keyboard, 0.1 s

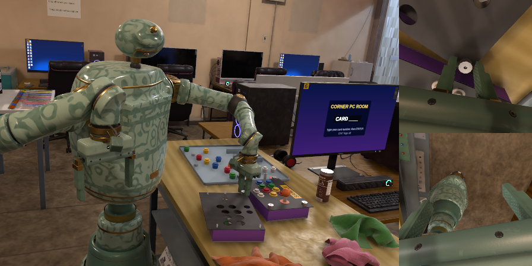R -191 352 731, 1 100 1, -73 1 -68, 110. L 211 558 1209, 0 100 0, -51 0 86, 27. Base. Camera 1463, 2 27 96, 100 -7 0

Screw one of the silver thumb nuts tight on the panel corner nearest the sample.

L> q1 x27
